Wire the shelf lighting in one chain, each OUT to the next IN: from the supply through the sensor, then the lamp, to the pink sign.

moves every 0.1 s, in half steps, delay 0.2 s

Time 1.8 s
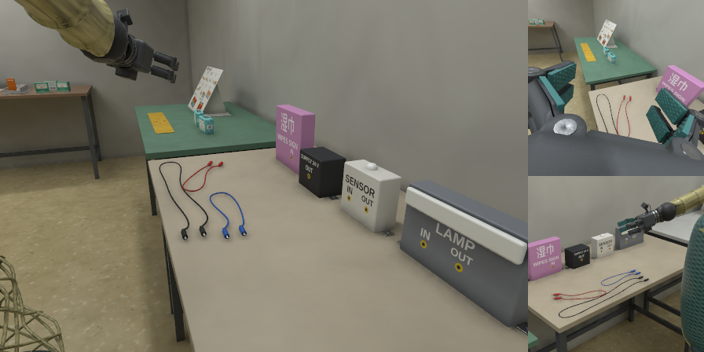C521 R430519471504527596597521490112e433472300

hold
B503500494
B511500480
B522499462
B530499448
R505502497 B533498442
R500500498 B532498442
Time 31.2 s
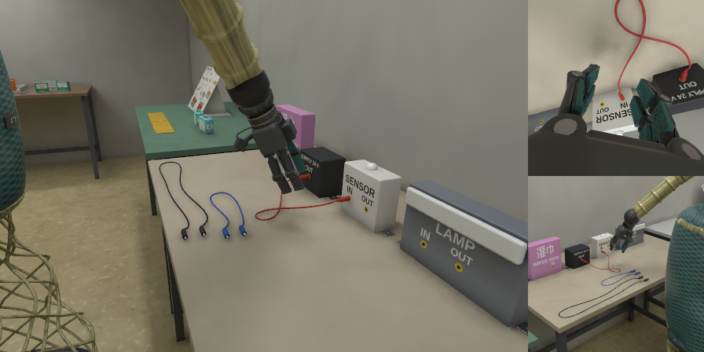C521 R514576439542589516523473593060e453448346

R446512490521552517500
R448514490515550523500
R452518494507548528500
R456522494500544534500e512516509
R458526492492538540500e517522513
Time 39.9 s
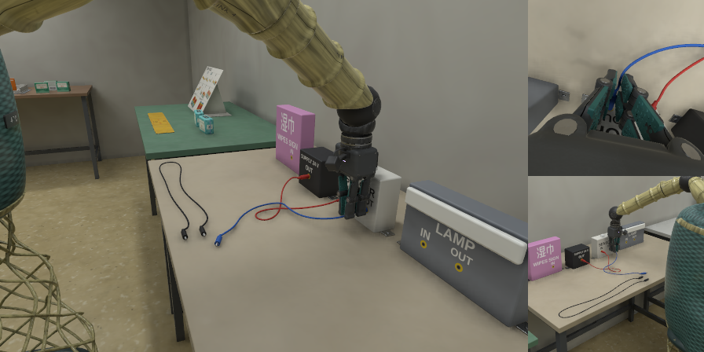C521 R549592431504600502463500593011e469478358

R488488497
R468468493502500496500
R449452488508510490500e469442444
R435446487519524483500e455426426
R432454489525536481500e449422430
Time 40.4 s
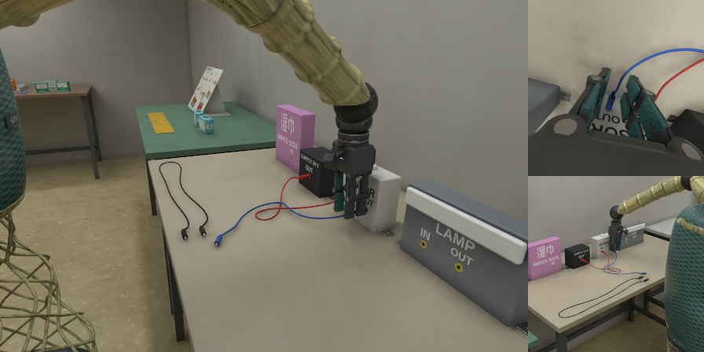C521 R546589430505600502463500593028e467474356

R438466491527546485500e452428450
R442476493526552493506
R444478497524554497500
R442482495522554503515
R438484497520554509500e463440512
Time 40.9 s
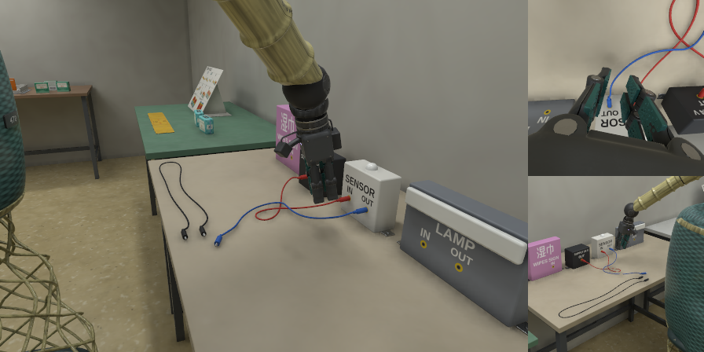C521 R529579427523596518497483598028e455454341

R438488495517556513512e465444520
R438492495517556515500e466442532
R438496497515556515512e468442541
R438498499515556515500e468444551
R438502499515554515508e467446559
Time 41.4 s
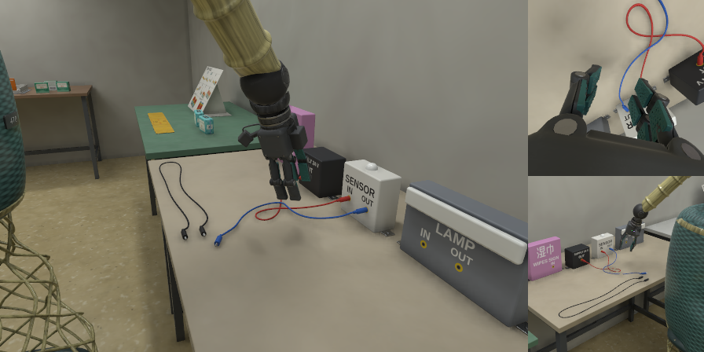C521 R513575425527594522547467582055e445437347

R440504497515554515500e467450567
R442508497511556517500e473460565
R444512499507554520500e482476551
R448516500501554524500e492488540
R450520496495552526500
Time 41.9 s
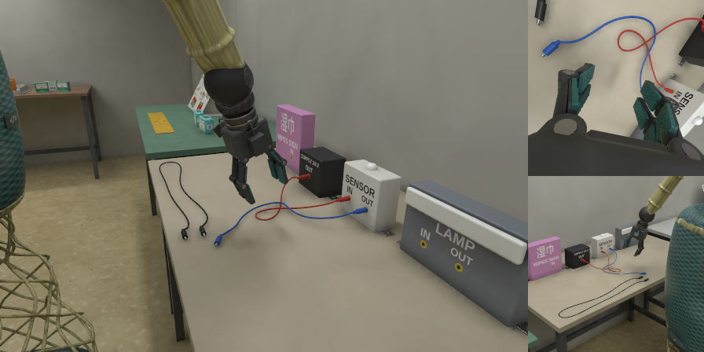C521 R497576424526594521585467542073e436422364

R448526496487546527503
R444534497479538531500
R448544500477526527500e528526547
R456554498481512519500
R472544497490502510500
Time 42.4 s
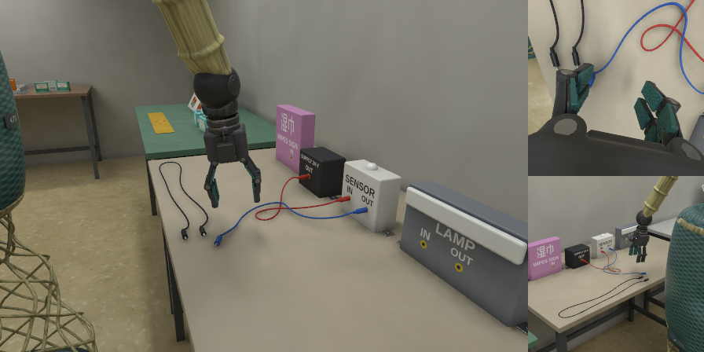C521 R482582423509599505600491500076e436422376

R486520499
R496502500
hold
hold
hold
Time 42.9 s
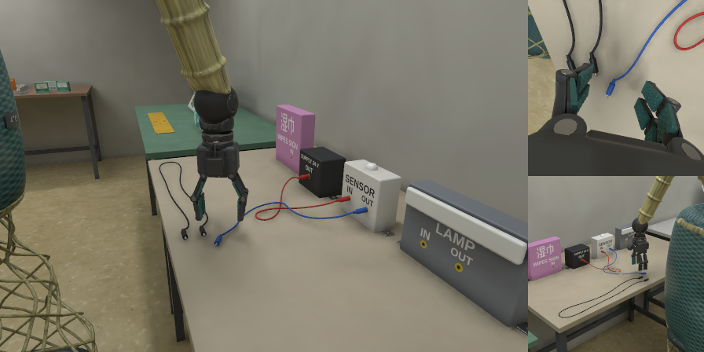C521 R476590423500600496600500496076e440426384

R500518498500516502460e503506532
R500534496500534502460e503512566
R502542496500540500460e502518578
R502540498500538500500e505518570
R500532496500524500500e508518546
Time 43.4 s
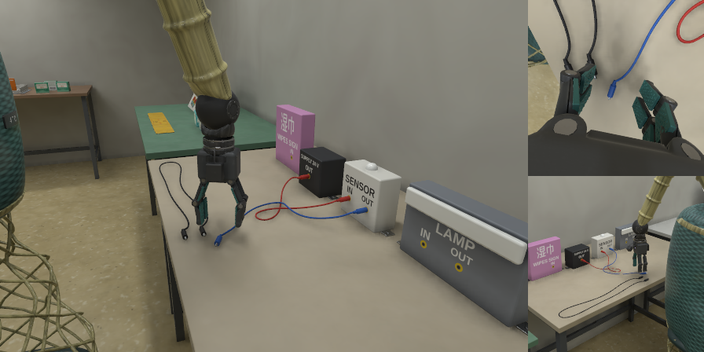C521 R476594422499600496599501484060e441428391

R498522498500506498500e507514522
R498512500500490498500
R496502502500478500500
R496502502500472500500
R496502502500472500494
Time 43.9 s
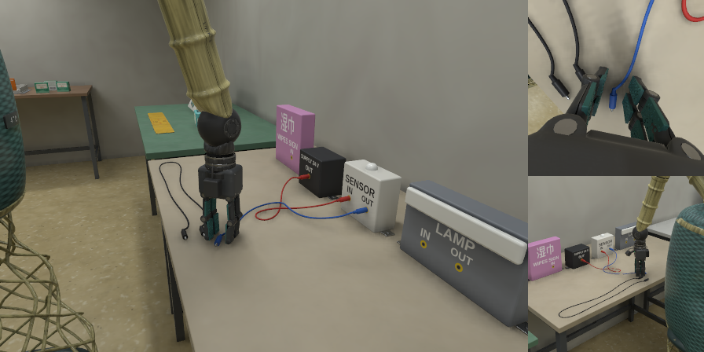C521 R476601422499600496595500469036e442432401

R496504500498482500500
R498504500498492500469
hold
R500504498500500500500
hold
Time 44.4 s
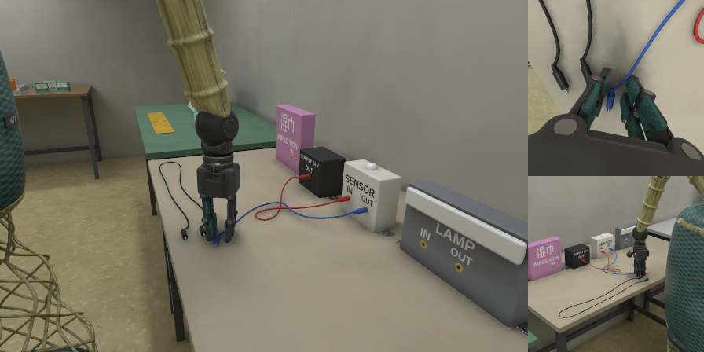C521 R475601422499600496599500487018e443432400

R500504500
hold
hold
R512476495500500498500
R525450487502498494500
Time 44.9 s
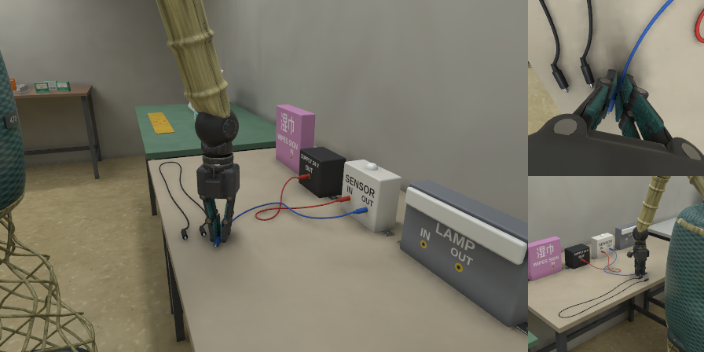C521 R476602422500600496599500487010e443432399

R537438476505484484500e468456454
R546444468507468476500e468458454
R550458468505456476500
R545472472501448480500
R541480474495444482500
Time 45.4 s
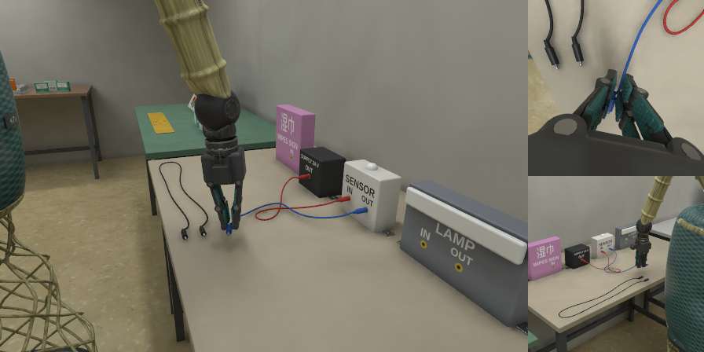C521 R483590417510599500599490499010e437424391

R541484474491444484500
R543486472489444487500
R547490470486444493500e515512429
R550494466484444495500e522522411
R552496466484444495500
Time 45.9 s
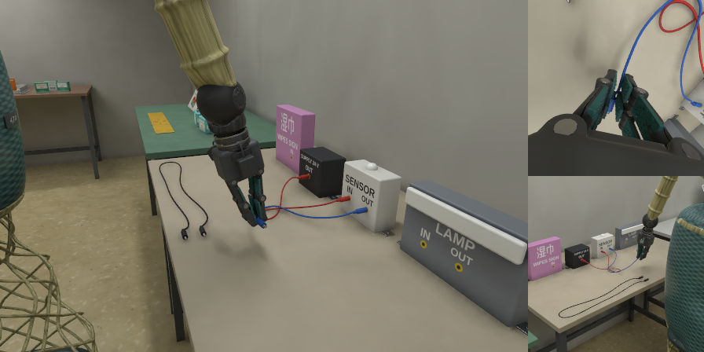C521 R495585410524597505585477548010e435421382

R554496468484444495500
R553496470484444497500
R555500471484444497500
R558504469484444497500e522548423
R557504471484444497500e521552427
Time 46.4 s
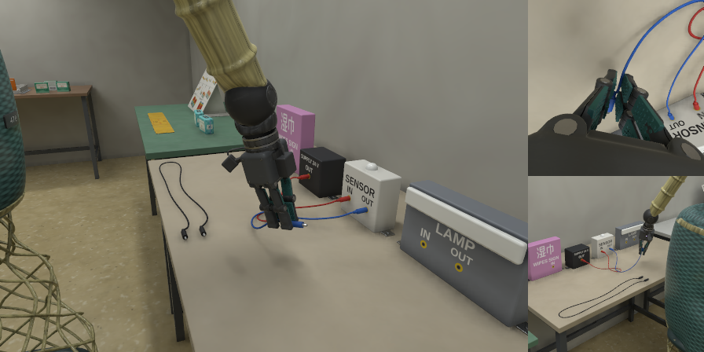C521 R509584402524597504547485587010e442430357

R557504473484444499500e519556433
R559506475484444501500e521564437
R563510475486444505500
R577514474487448513500
R593518474491454520500
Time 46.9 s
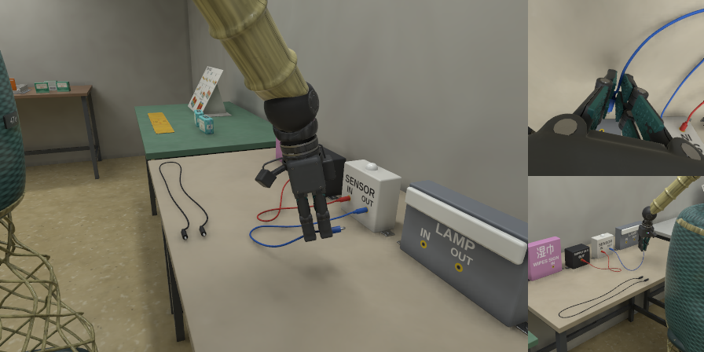C521 R525585394522597502496499600010e447445336

R601522481497472520500e552602498
R597524487499490518500e551592522
R580520496500498510500e542570534
R558514505
R530506505
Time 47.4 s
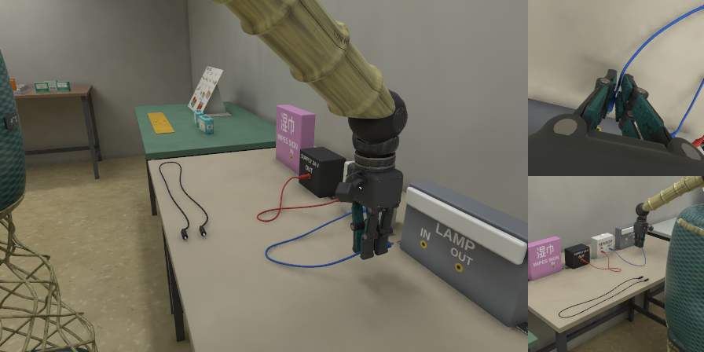C521 R549590388505600502464500593010e459470332

R510500504
hold
hold
hold
hold
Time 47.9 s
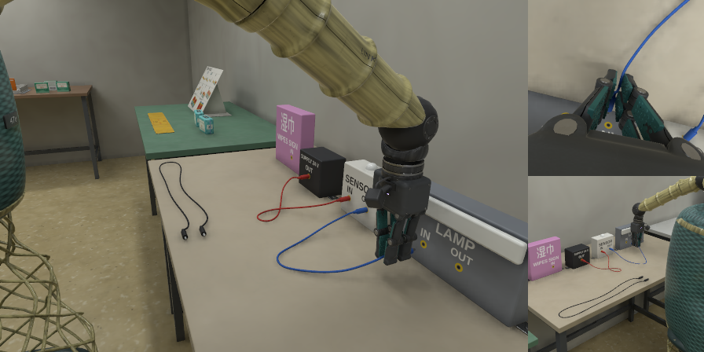C521 R557592388504600502464500593010e463476337

R511498515
R523498525
R527500523
R521502515
R516498507500500500500
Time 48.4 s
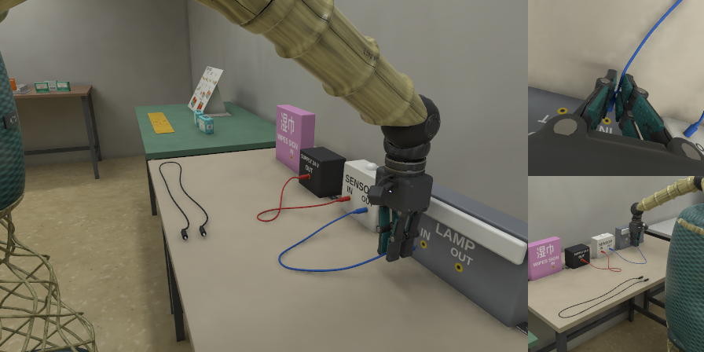C521 R560592391504600502464500593010e465477340

R514498505
R516500509
R518500509
R518500509
R518500509
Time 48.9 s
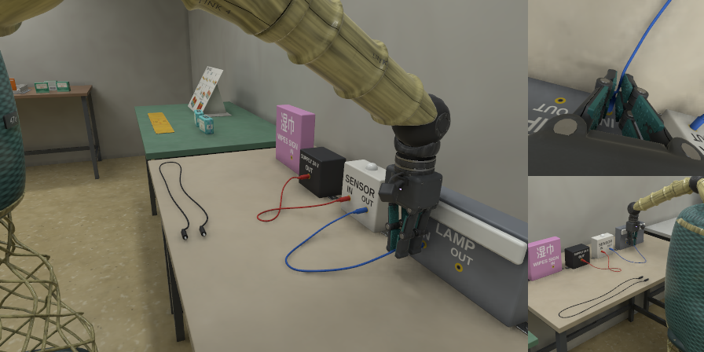C521 R565592393503600501464500593010e467481345

R516500509
hold
R510500506
R504500504
R504500504
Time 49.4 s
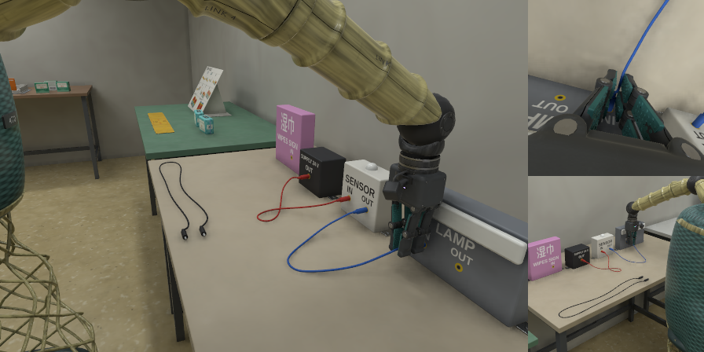C521 R566592394502600501464500593010e468482347

R504500504
R504500504
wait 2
R500500502
R496500502e497500488
hold
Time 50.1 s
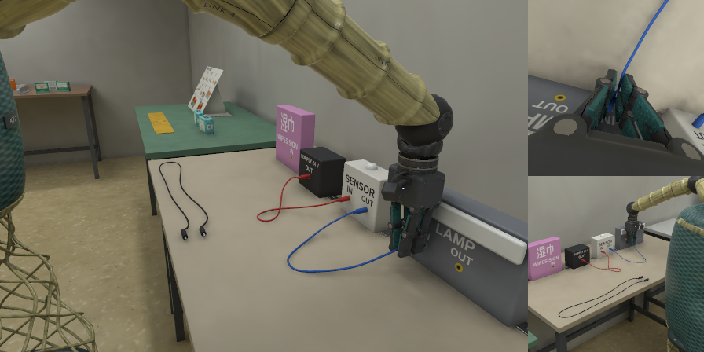C521 R566592394503600501464500593010e468481346

R496498502
hold
hold
R496498502500498500517
hold
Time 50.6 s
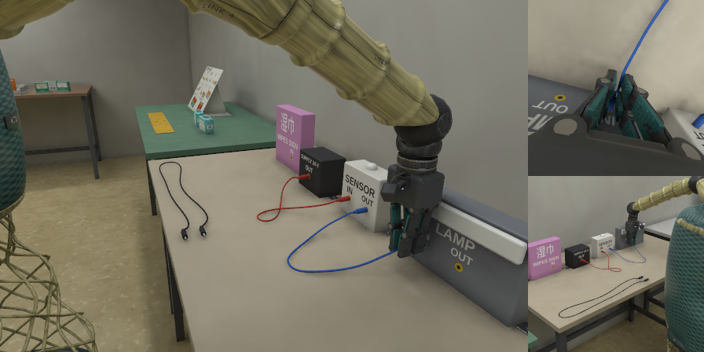C521 R566592394504600501464500593010e467481345

hold
hold
R488488499498500498500
R468468497496500496500
R446452499491506486500e467424474
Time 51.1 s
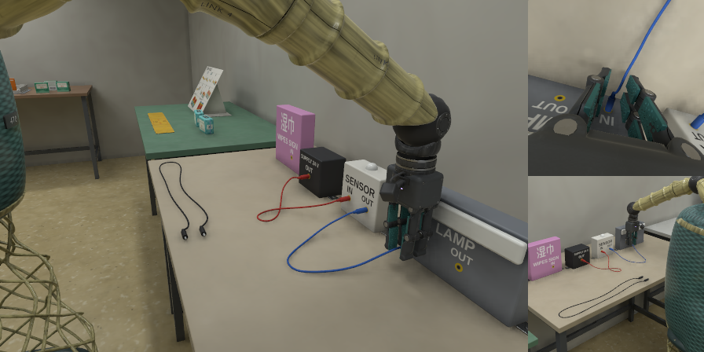C521 R565592393504600501464500593028e467481344

R432452509483514471500e456394494
R427458517482522463500e452374532
R433466521486528465500e457380566
R437474523492532468507e460392590
R435480523497536470500e459406600
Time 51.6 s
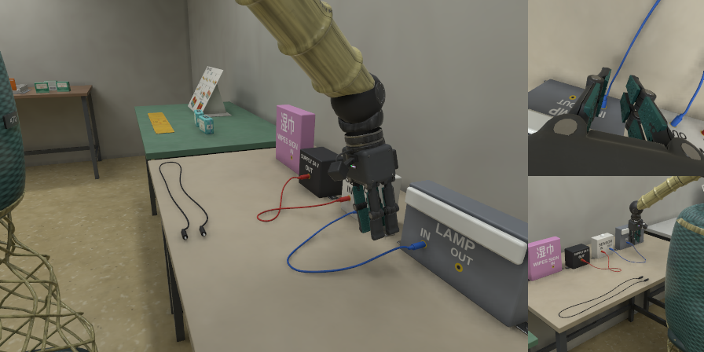C521 R549581395526596488477518596028e458458344

R429482525503538472500e457416602
R422482530511540476512
R408482540521544483500
R394486547529550487515e454444550
R388490551531552489500e458454536
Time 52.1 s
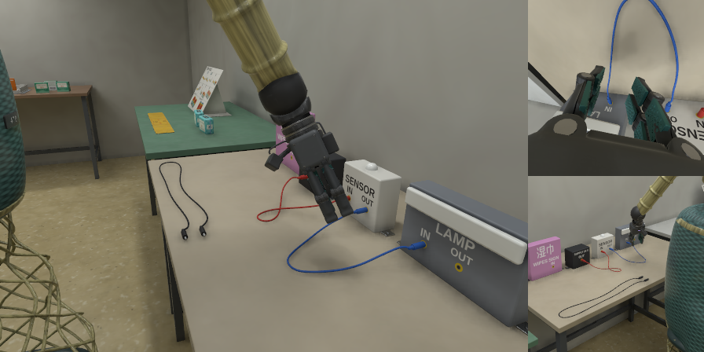C521 R530576401544587479516515598047e446433369

R387496553532552493513
R389502555534552494500
R391508555534552496505e477478517
R395512553532552503500
R404516550531550513500
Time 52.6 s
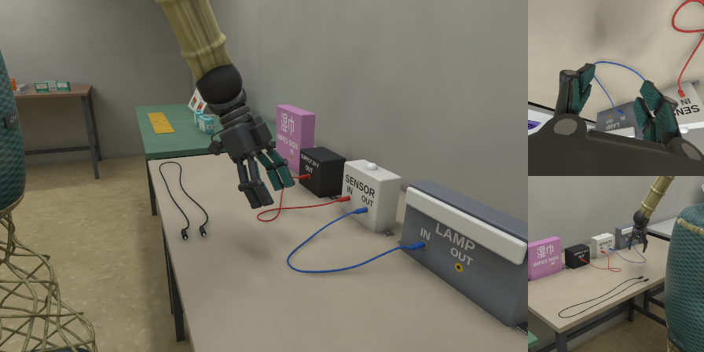C521 R500575415544589484559485579074e434420381

R412522546529548523500e516514459
R416528546526544533500e535532438
R416538544520536541500e553556428
R418546542514524543500e563570439
R434552533507512532500e555562473
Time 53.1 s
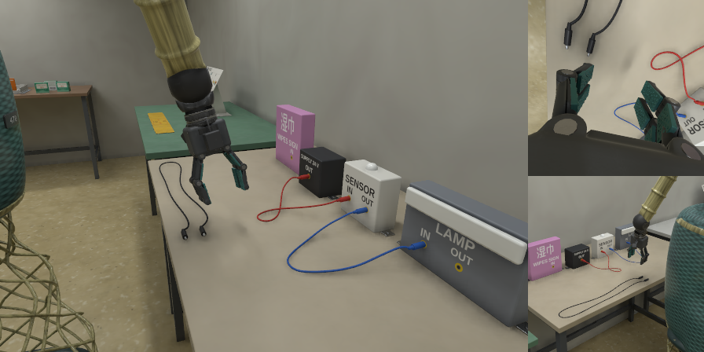C521 R475580427522597492589483542075e436421376

R457546524503504518500e540546500
R479526515
hold
hold
hold
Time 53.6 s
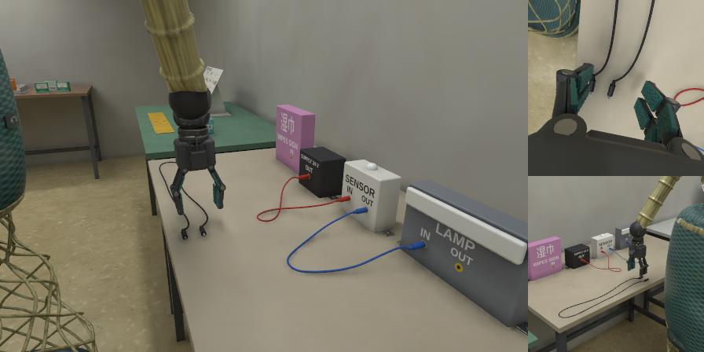C521 R462590433502600495594500534075e447433371

hold
R504516498500508502460
R510534494500516502500
R512544495500518500500e510512547
R510540496500516500500e501502566
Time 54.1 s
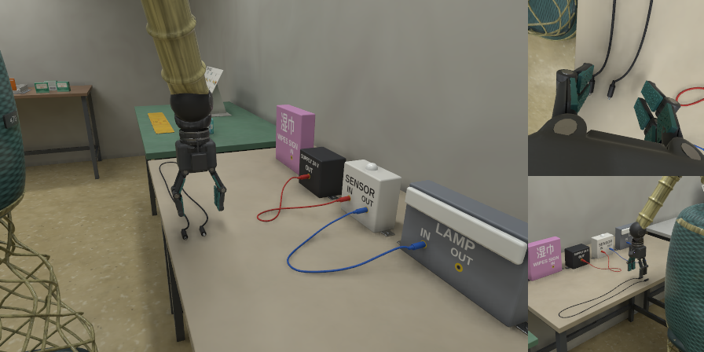C521 R463593433501600496595500530071e447434371

R504530500500510500500e497498560
R498520500500502498500e496498546
R490512496500486498500e492492536
R486504493500474500495e493490520
R488502497500480500500e498496506
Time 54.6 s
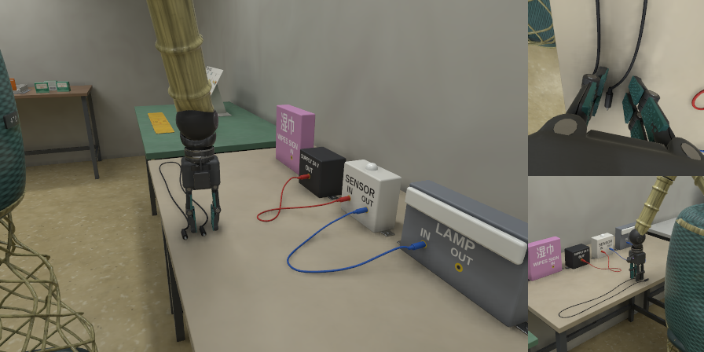C521 R464601432501600496597500522035e449436384

R494502500500490500500e500500504
R498502500500498500504e500502502
Re500502502
hold
R500502500500500500490
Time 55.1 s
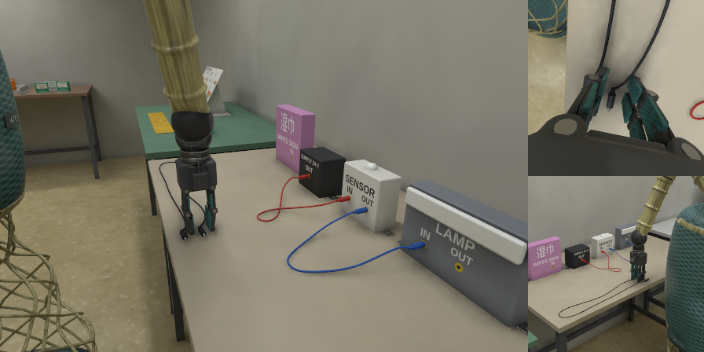C521 R462601431501600496594500534029e448435386

R500502500498500500471
hold
hold
hold
hold
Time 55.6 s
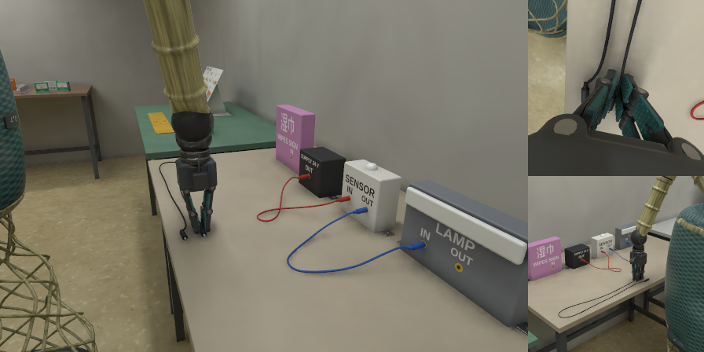C521 R463602431501600496594500534011e448435386

R518480497500500498500
R540458492502498496500
R563444479506494490500e484476423
R578444462509486482500e476472423
R580452450507470478500
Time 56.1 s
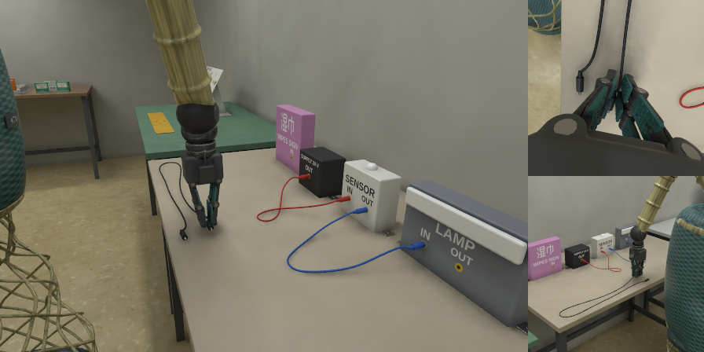C521 R468596430503600497594498535011e447433381

R575462443503454476500
R569472439497448478500e481486441
R565478435493446482500
R561484429487446487500
R557488427484446493500e498524412
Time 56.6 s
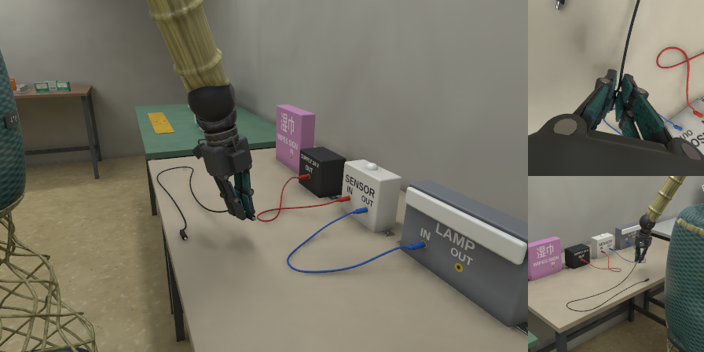C521 R488585416521598505573481565011e441428362

R561492429482446495500e502536406
R567498427482446495500e506544412
R577502430482446497500e510550422
R587502434482444497500e511556430
R591504436482444499500e515562439
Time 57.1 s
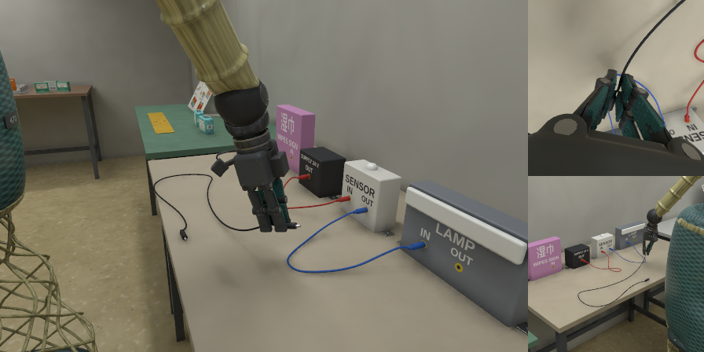C521 R504583398524597504535488593011e441435337

R593508438482446501500e518564447
R595510442486446505500e524574453
R595514446488450509500e530580463
R600518449491460514500e537586480
R606520451495474518500e546590502
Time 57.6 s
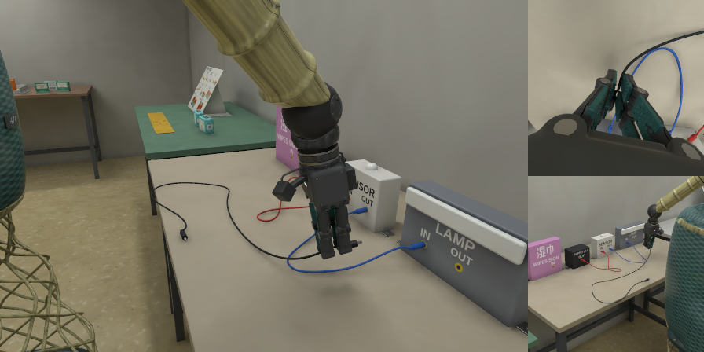C521 R531585380520598501480503598011e445453320

R606520463499486516500
R597520475501494512500
R579516488500498508500
R558512497500500502500
R534506504
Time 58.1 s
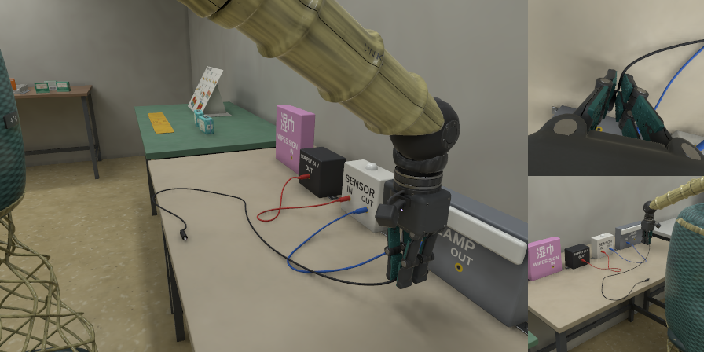C521 R558591369504600502463500593011e457476322

hold
hold
hold
R500498502
hold
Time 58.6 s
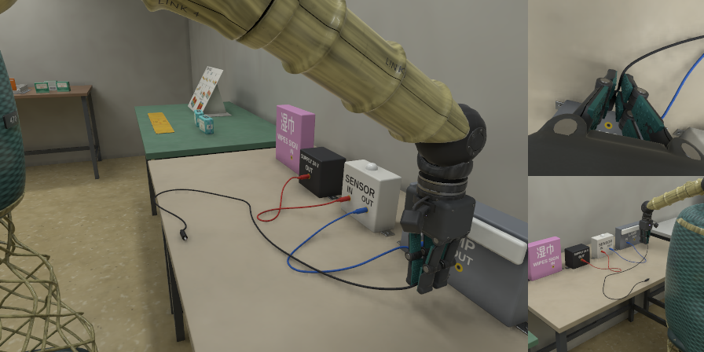C521 R564592369504600502463500593011e462482328

R506498508
R519500523
R529500529e519522531
R527500523
R520498511
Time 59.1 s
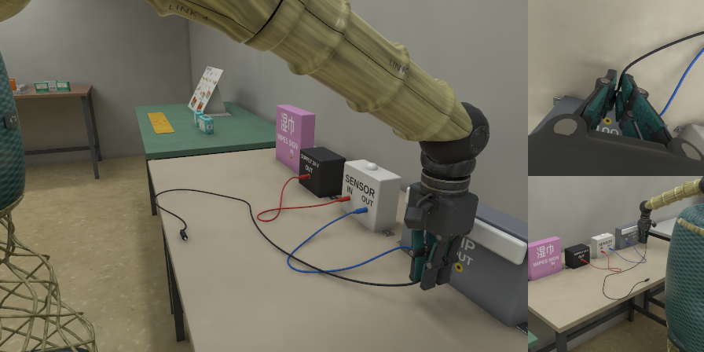C521 R567592372504600502463500593011e463483330

R514498507
R516498509
R518498509
R518498511
R522498511
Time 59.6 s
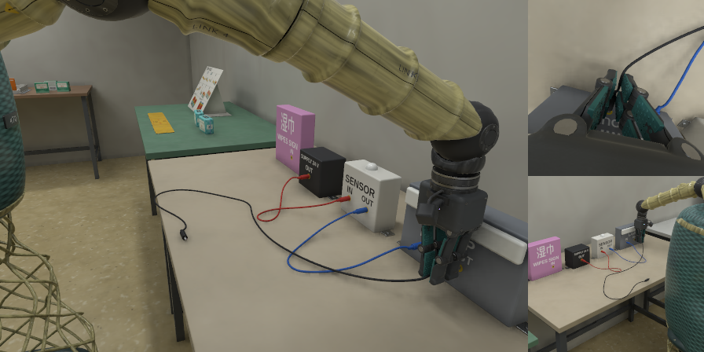C521 R572592374504600502463500593011e466487336

R523500515
hold
R512500509
R506500506
R502500504
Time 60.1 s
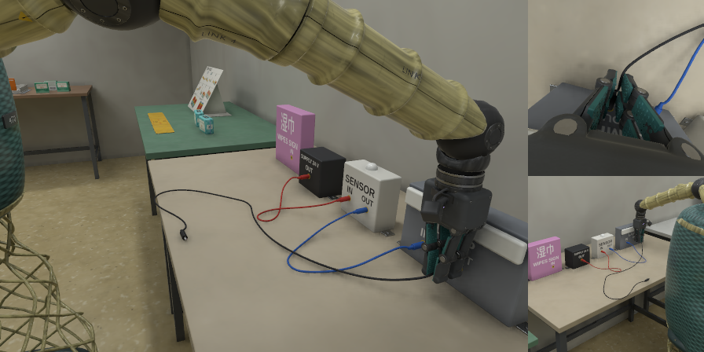C521 R573592375502600501464500593011e467489339

hold
R502498502
hold
hold
R500498504
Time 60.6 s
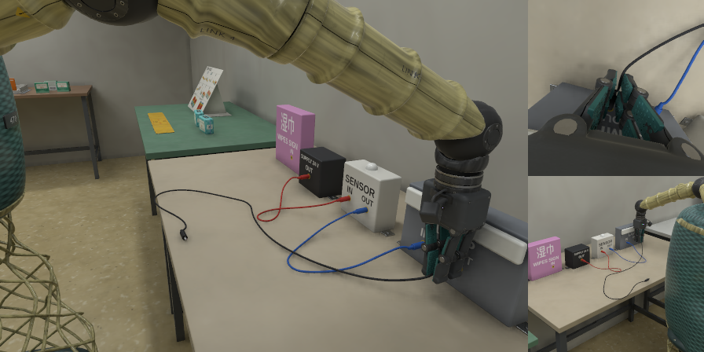C521 R573592375504600501463500593010e467488338

R498498504
hold
R498498502
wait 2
R498498502500500500517
hold
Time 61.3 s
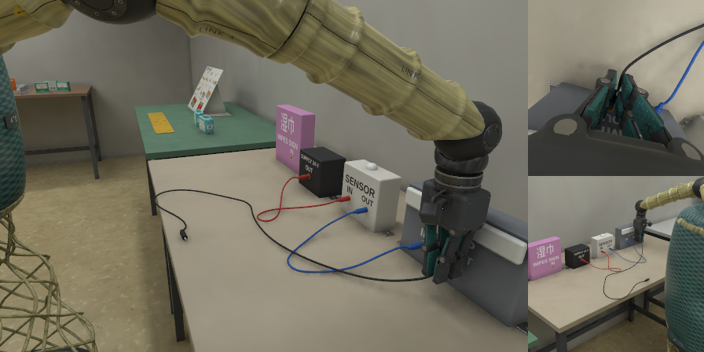C521 R573592375504600502463500593010e467488338

hold
hold
R488490499498500498500
R468470499496500496500
R446454503491504488500e464430456
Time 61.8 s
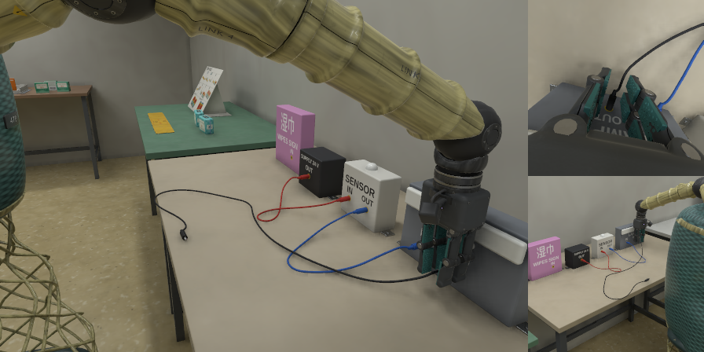C521 R573592375504600502463500593028e467488337

R429452511483512475500e454400466
R423458520480518467500e454382498
R425466527482526467500e458382532
R426472531485532469505e465392558
R426476531493534470500e469402569
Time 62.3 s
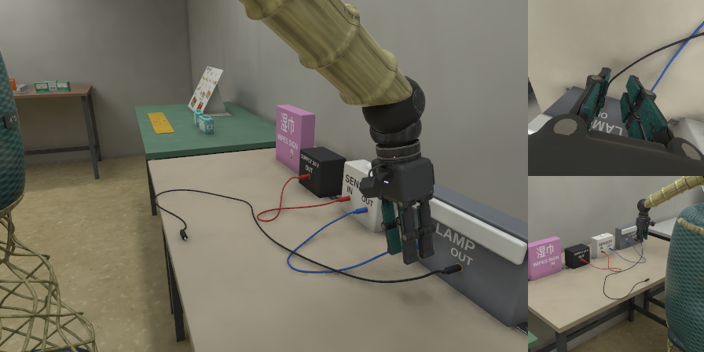C521 R557582378524596488475518595028e457466331

R422480534499536472500e469410573
R412482540507538476510e467422567
R400484549515542481500e466436546
R389486553523544485512e465448526
R387490557527544489500e469458515
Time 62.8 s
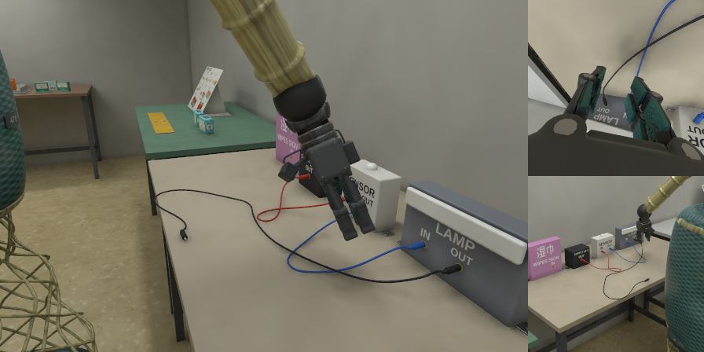C521 R535576386542588476513521597043e448440348

R387494559528544491512e474466509
R387498563528544493500e478474507
R387502563528544495509e484482505
R389506563530544495500e490488504
R391508563532546499500e498496500
